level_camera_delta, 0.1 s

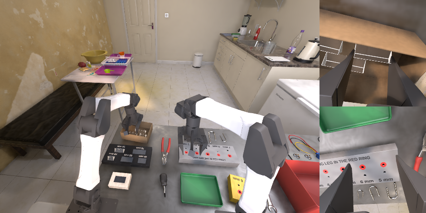R 148 537 335, 7 100 -7, -99 7 8, 75. L -176 633 541, 2 100 9, -98 0 19, 59. Camera 658, 0 62 79, 100 0 0

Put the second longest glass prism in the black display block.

R500500500500500500500 L500497499499500500497
